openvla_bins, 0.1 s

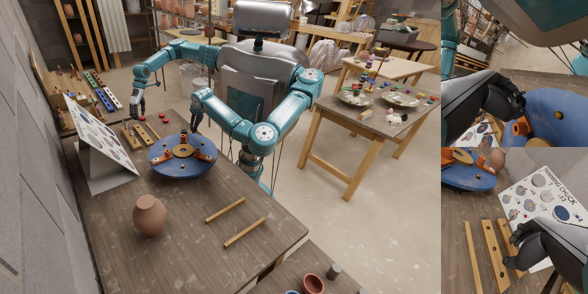R -420 -164 1162, -3 79 61, -30 58 -76, 35, tips 15 22 124, 24 72 125, 6 71 126. L -124 -87 1031, -29 80 53, 14 58 -80, 23, tips 15 -27 124, 24 -66 126, 6 -64 125. Base. Camera 706, 3 -79 -61

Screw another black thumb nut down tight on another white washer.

128 128 128 128 128 128 92 128 128 128 128 128 128 128 128 128 130 131 124 129 117 118 22 128 128 128 128 128 128 128 128 128 128 128 128
